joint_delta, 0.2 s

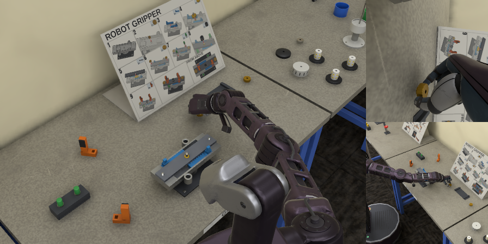R joints 70 25 -64 30 91 -36 -85, 741 -248 22, 53 -31 -79, 49 87 0, 12, tips 13 22 104, 13 56 105, 5 37 53, -8 34 48, -18 34 44. Torso joints 644. Base. Camera -245 235 1046, 66 -28 -70, -39 -92 0

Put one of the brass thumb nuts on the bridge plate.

R529540476583456472595488t501513497i502488497m500500500r500500499l500500500 B500500500
